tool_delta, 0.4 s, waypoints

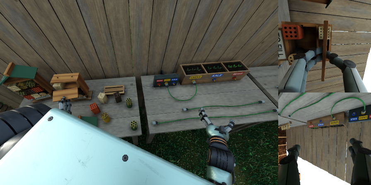R 414 544 215, 45 27 85, -89 7 45, 126, tips 0 -75 146, 12 74 147, -12 74 147. L -519 638 380, -22 -21 95, 6 -98 -21, 3, tips 0 10 145, 12 -10 146, -12 -10 146. Base. Camera 841, 0 83 56, 100 0 0

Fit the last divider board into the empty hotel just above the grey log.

R500500501500500500500t500500500i500500500m500500500 L507425510527486496497t500478488i500517492m500517492 B500500500
